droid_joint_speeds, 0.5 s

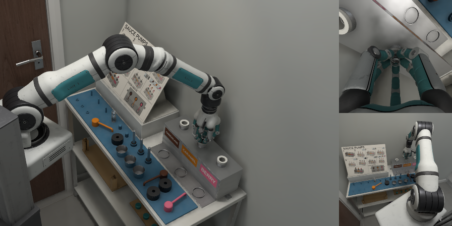R joints 36 55 68 0 56 -88, 605 -392 166, 0 0 -100, 62 79 0, 21, tips 0 -18 146, 17 -5 146, 11 14 146, -11 15 146, -18 -6 146. Torso joints 735. Base. Camera -564 -906 1330, 66 39 -64, 57 -82 9

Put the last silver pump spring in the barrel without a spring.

[-0.07, -0.25, 0.24, 0.00, 0.01, 0.07, 0.82, 0.000, -0.008, 0.000, 0.010, -0.004, 0.001, 0.007, 0.007, 0.000, -0.005, 0.004, 0.000, -0.008, -0.003, 0.001, 0.000, 0.000, 0.000, 0.000]
